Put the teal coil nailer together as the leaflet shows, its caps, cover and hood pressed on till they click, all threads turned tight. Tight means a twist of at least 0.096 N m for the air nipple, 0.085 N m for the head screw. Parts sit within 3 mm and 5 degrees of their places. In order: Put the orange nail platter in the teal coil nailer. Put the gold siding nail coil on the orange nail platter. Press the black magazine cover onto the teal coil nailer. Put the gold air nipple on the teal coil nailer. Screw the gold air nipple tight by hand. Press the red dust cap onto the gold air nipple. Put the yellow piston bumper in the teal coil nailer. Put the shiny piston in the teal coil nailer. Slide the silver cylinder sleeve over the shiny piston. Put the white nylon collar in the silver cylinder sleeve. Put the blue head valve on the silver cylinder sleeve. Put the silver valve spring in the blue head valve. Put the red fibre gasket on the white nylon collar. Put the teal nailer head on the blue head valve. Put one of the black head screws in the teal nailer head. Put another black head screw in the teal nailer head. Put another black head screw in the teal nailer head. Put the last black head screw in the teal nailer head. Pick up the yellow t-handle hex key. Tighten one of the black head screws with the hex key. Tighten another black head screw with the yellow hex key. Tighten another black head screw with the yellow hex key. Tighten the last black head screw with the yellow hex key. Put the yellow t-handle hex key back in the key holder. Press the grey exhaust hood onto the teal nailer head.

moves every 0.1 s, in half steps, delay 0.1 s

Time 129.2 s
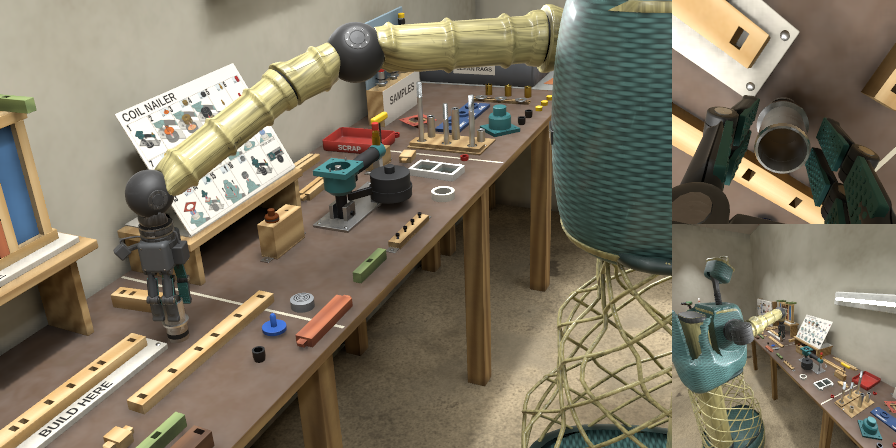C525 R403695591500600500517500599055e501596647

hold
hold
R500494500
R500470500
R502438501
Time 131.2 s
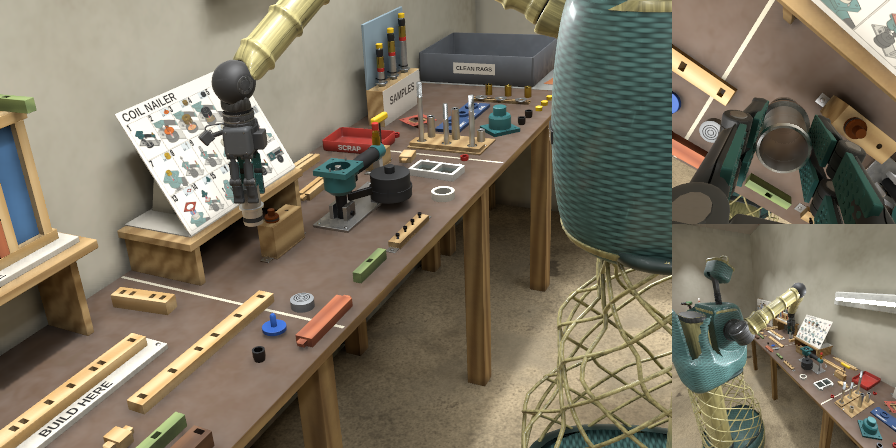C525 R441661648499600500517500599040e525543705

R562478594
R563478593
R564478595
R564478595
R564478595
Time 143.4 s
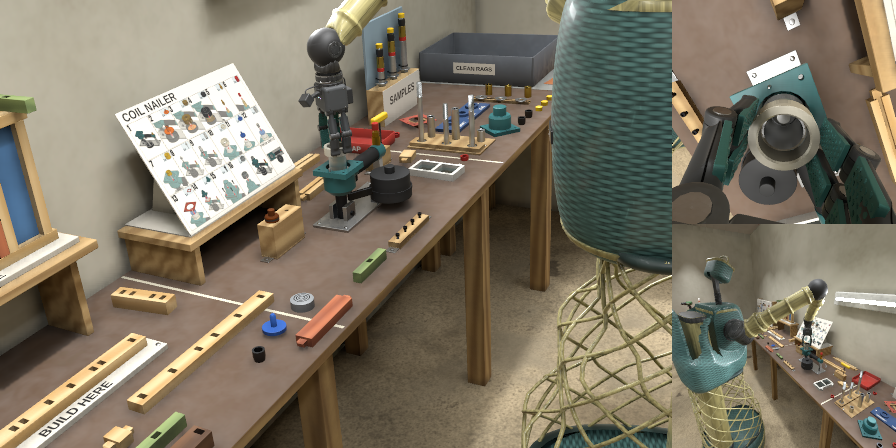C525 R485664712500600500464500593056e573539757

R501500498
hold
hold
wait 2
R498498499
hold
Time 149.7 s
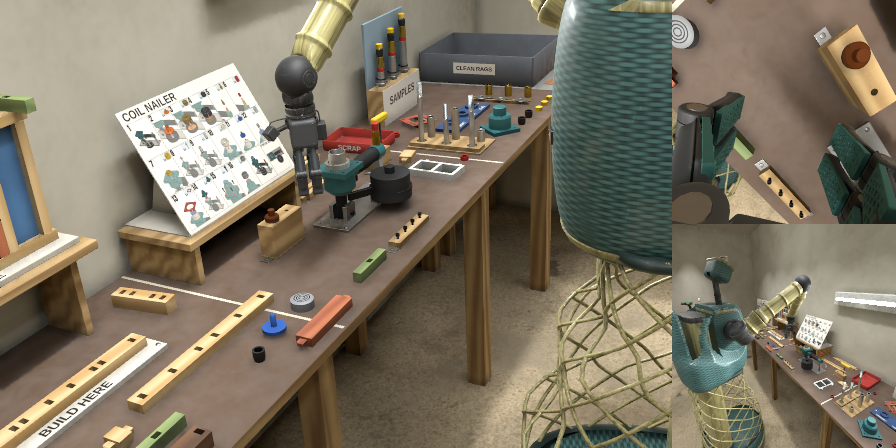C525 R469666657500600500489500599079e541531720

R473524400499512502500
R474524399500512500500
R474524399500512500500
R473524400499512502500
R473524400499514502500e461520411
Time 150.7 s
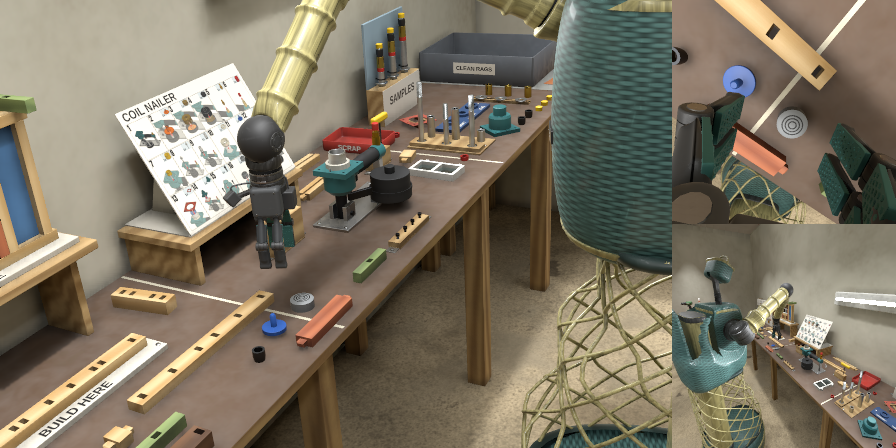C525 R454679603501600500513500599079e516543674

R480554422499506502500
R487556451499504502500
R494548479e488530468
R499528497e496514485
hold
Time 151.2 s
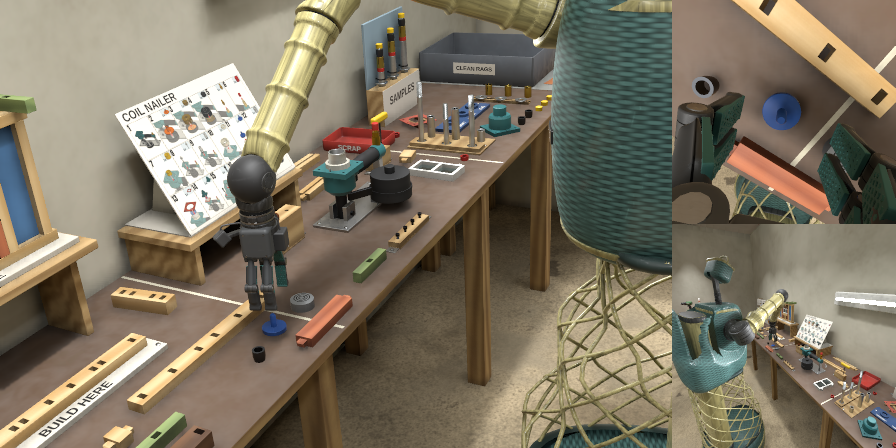C525 R450692589500600500517500599079e509556658

hold
hold
hold
hold
R499520497500500500483
R499540494
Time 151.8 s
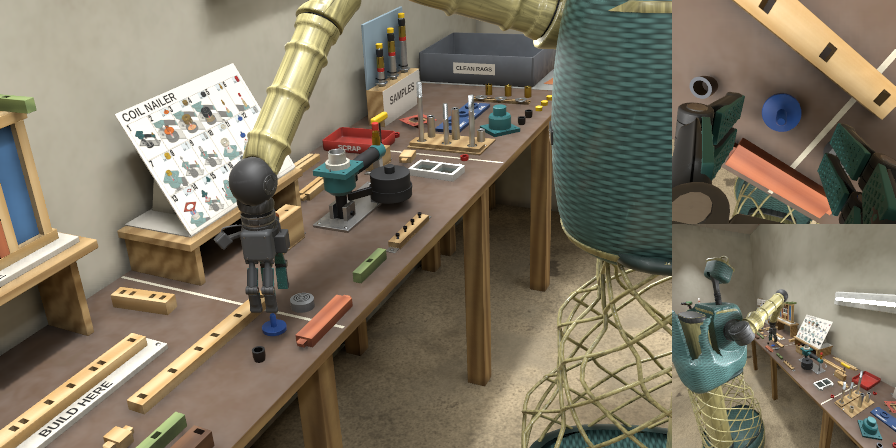C525 R450693589500600500517500599079e509556658

R498554496
R498556499
R500548500
R501536498
R501520498
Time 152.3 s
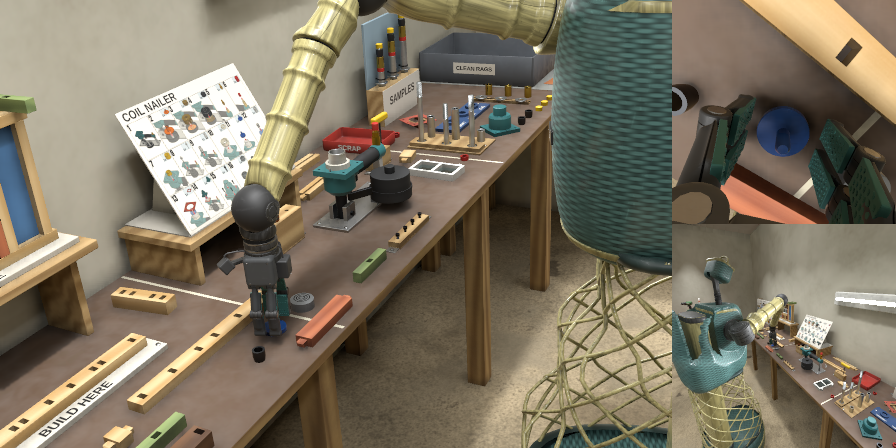C525 R450706588500600500517500599062e506565655

R502510501
hold
R500500500
hold
hold
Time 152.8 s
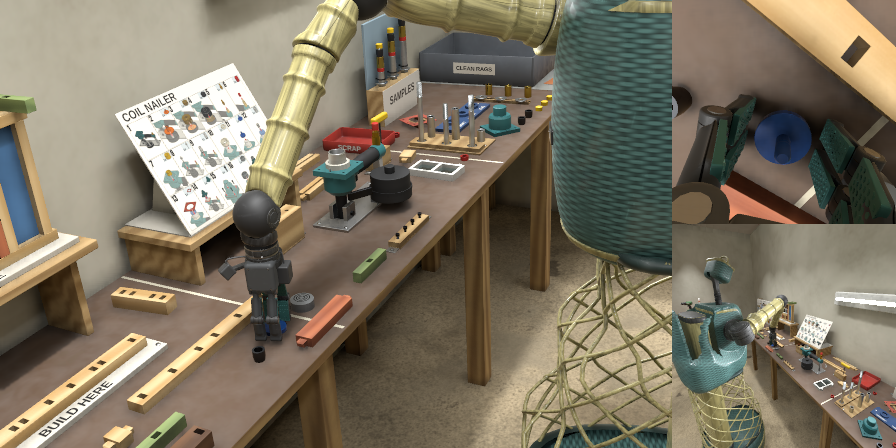C525 R450708588500600500517500599062e505567655

R502500501500500500478
hold
hold
hold
R500494500
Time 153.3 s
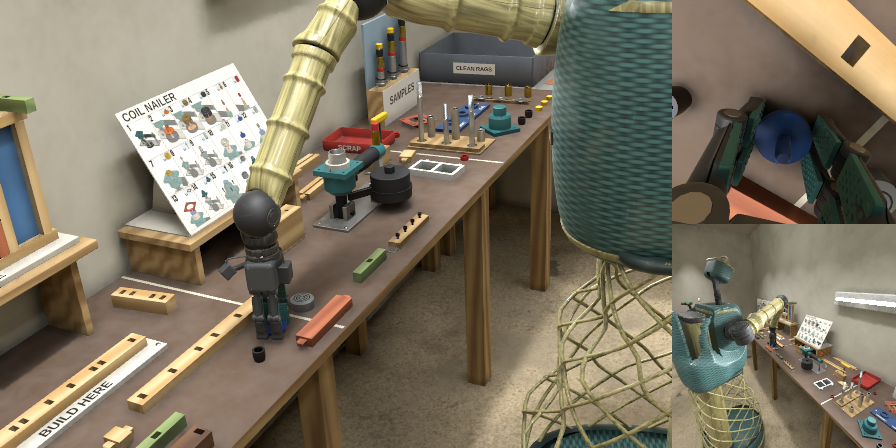C525 R450708588500600500517500599045e505567655

R500470500
R500442500e514456504
R502414508
R507404522
R516418552
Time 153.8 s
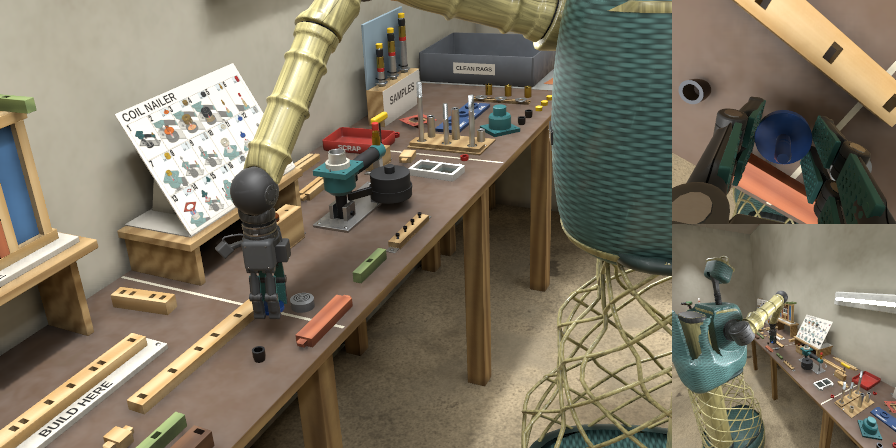C525 R450695590499600500517500599045e508559657

R522440582
R527456597
R528464603501500498500e531452576
R529468604
R528470603
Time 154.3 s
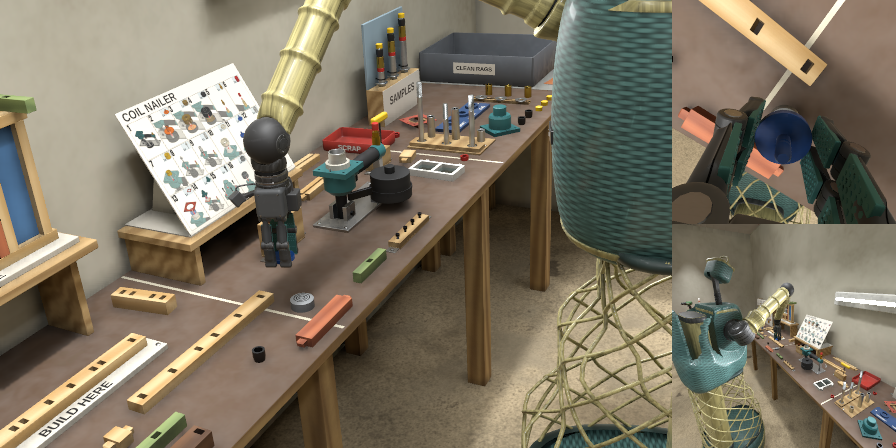C525 R457680612499600500517500599045e516543675

R527470604
R528470605
R529468604e547466577
R528468603
R528468603
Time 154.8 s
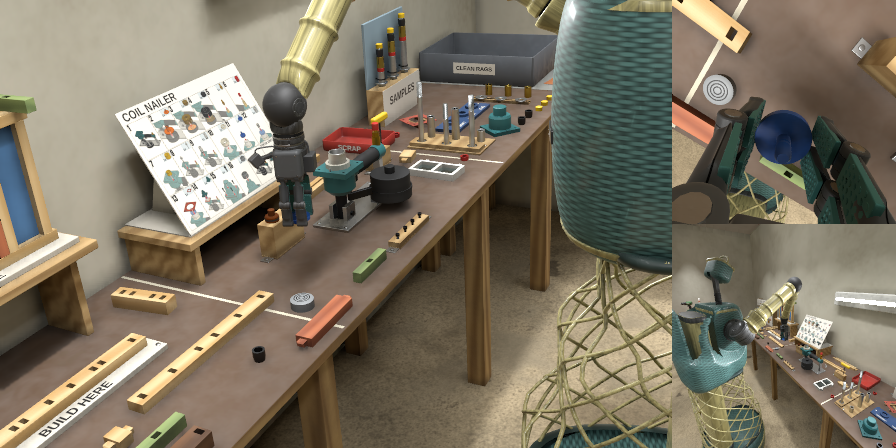C525 R465672640499600500517500599045e528533697

R528468603
R529468604
R528468603e562480573
R528468603
R528468603
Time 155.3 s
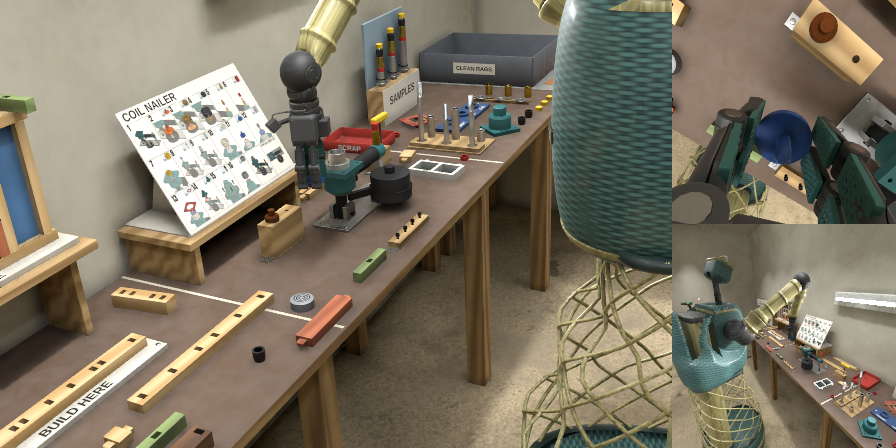C525 R472664668500600500517501599045e544527719

R528468603
R528468603
R529468601
R528470603503498499500e574498559
R527482600e566504553
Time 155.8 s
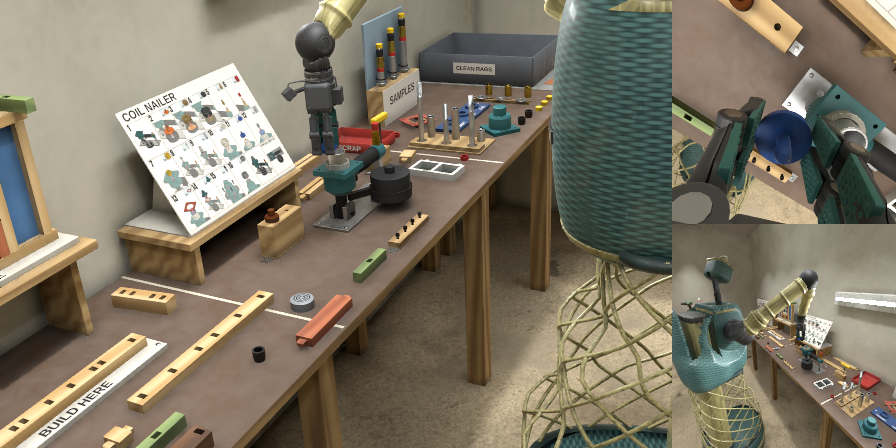C525 R480655696500600499517501599045e563526739

R524500593e553512550
R516526563e522518532
R506540531e497518512
R500530507e488510499
R499510497500500500500e494502498
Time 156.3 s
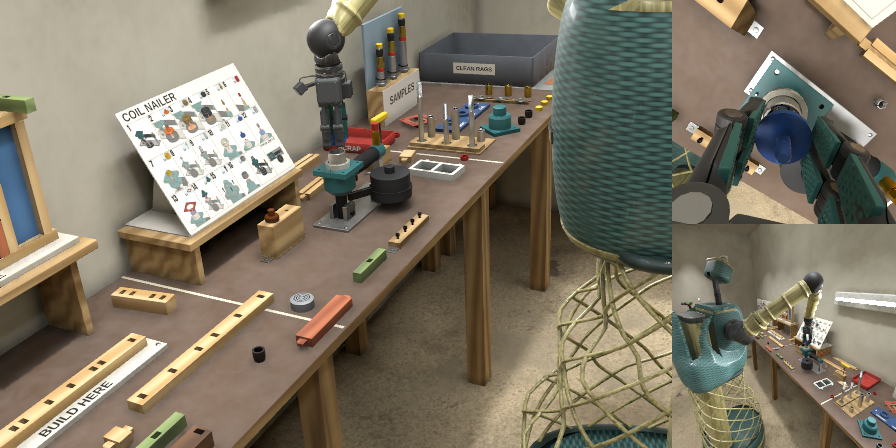C525 R485660713500600500516500599045e574530750

hold
hold
R498508499
R497516498
R497524498
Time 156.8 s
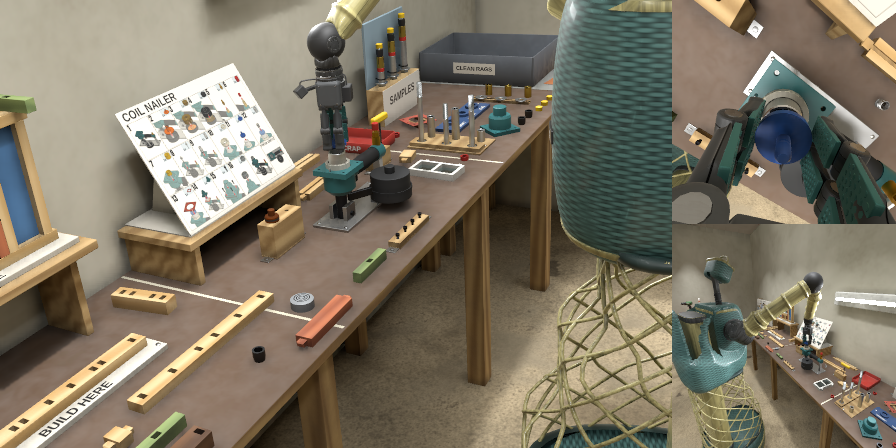C525 R485661713500600500516500599045e573530750

R498524499
R500516500
hold
R501502498
hold
R501502498500500500517
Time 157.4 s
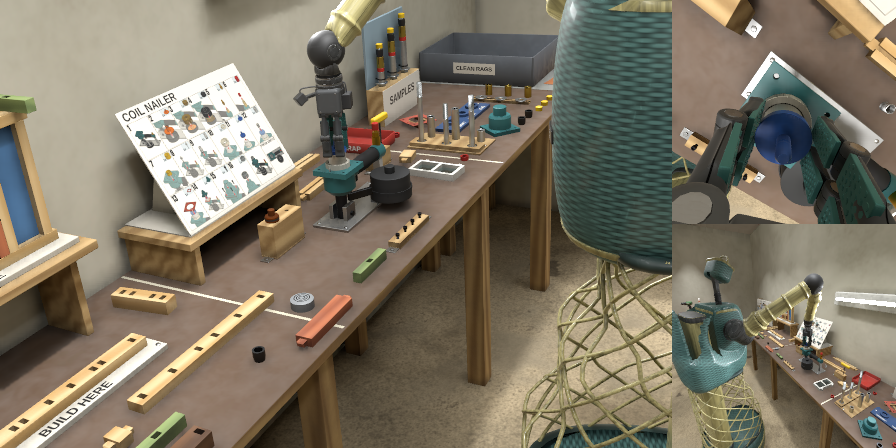C525 R484665713500600500516500599045e570532750

hold
hold
hold
hold
hold
R500480500
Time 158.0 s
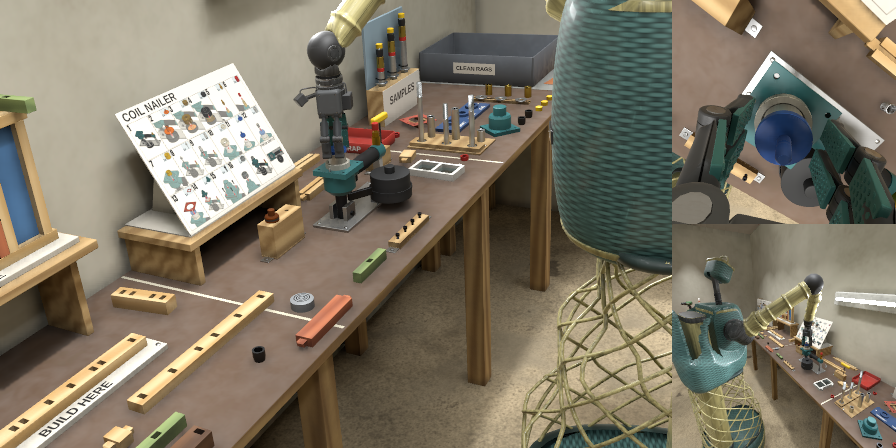C525 R485666712500600500516500599062e570532750

R500460500
R499444497
R501442498
R498450499
R500464500
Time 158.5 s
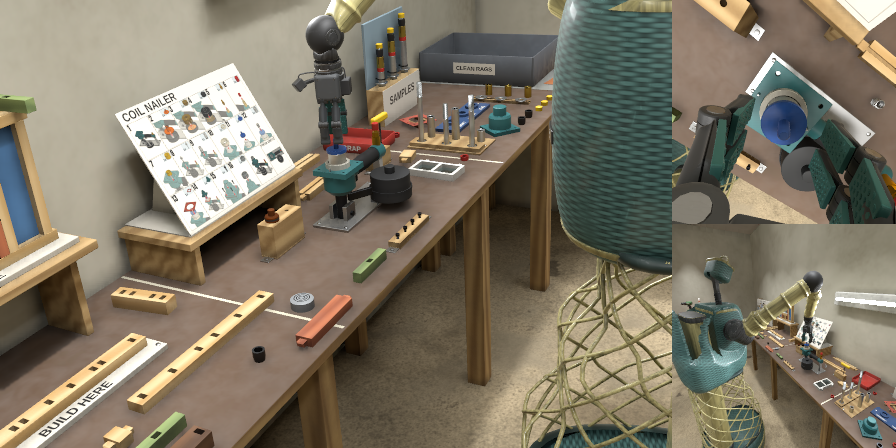C525 R485655712500600500516500599062e575528750

R498482499
hold
R501500498
hold
hold
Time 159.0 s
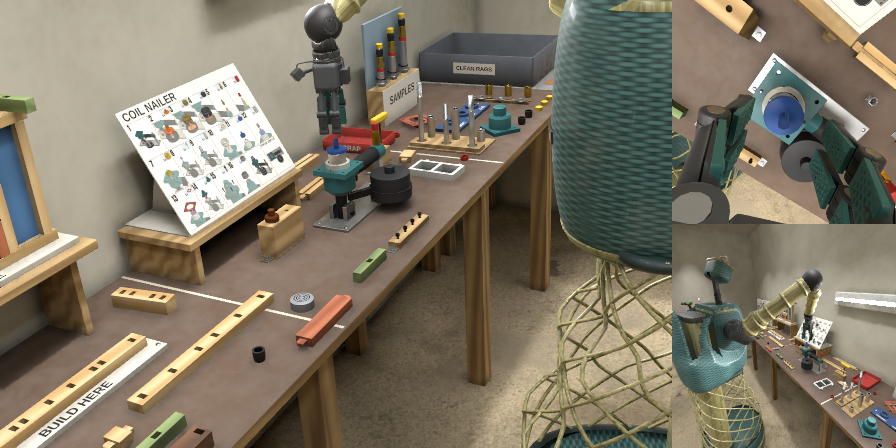C525 R484650712500600500516500599062e577527750

hold
B500500495
B500500482
B500500464
R505498503 B500500449
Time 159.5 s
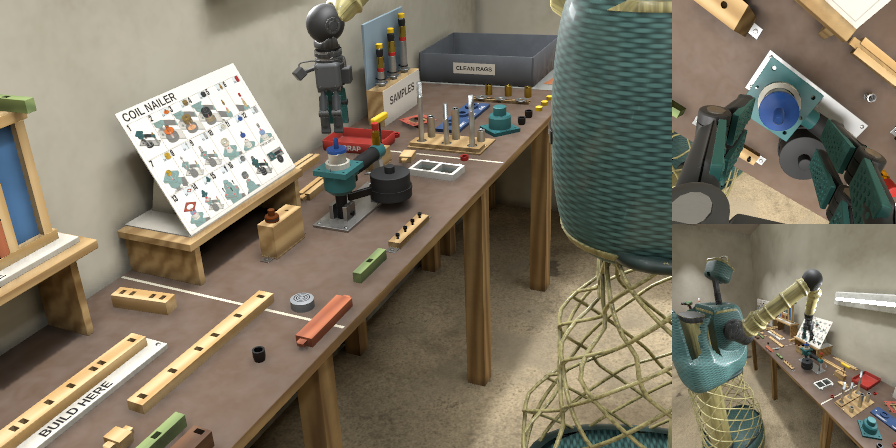C525 R487651716500600500518500598062e581527751

B500500440
R502500501 B500500439
B500500444
B500500456
B500500474
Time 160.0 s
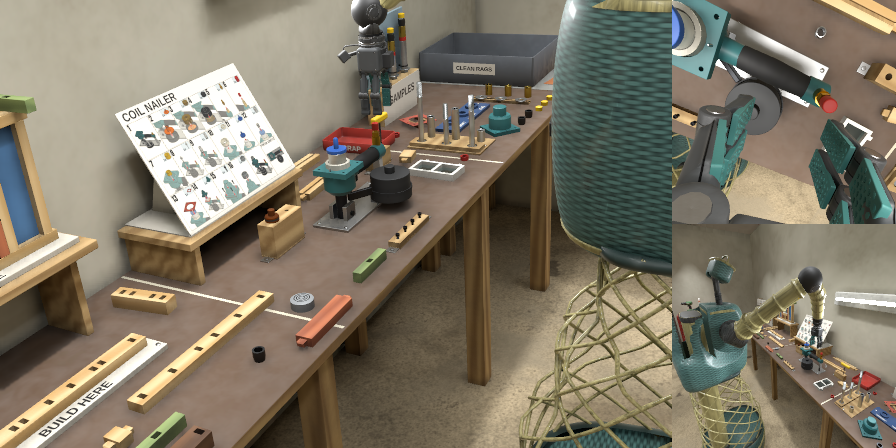C525 R514651745500600500538500593062e613527760

R497498498500500500500 B503500488
R493500496 B513500487
B527499476
R498504503 B541499462
B550498454
